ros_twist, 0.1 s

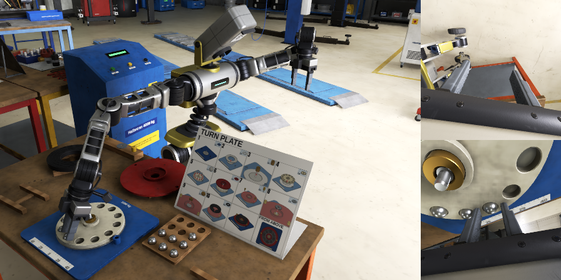R 212 -810 44, -8 -40 -91, 98 -21 0, 34. L 390 201 317, 0 0 -100, 97 -25 0, 70. Base. Camera 1100 -1151 793, -60 66 -45, 74 68 1

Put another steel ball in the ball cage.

right_twist: {linear: {x: -0.001, y: -0.001, z: 0.041}, angular: {x: 0.00, y: 0.00, z: 0.00}}
right_gripper: {position: 0.034}
left_twist: {linear: {x: 0.000, y: 0.000, z: 0.000}, angular: {x: 0.00, y: 0.00, z: 0.00}}
left_gripper: {position: 0.070}
cmd_vel: {linear: {x: 0.000, y: 0.000}, angular: {z: 0.00}}
